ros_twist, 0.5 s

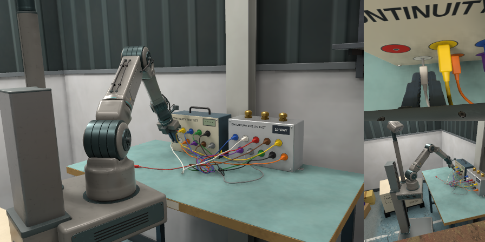R 623 398 72, 48 10 -87, 21 -98 0, 11. Base. Camera -335 -818 450, 63 76 -18, 77 -64 -4

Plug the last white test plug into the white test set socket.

twist: {linear: {x: 0.028, y: 0.005, z: 0.000}, angular: {x: 0.00, y: 0.00, z: 0.00}}
gripper: {position: 0.000}
cmd_vel: {linear: {x: 0.000, y: 0.000}, angular: {z: 0.000}}
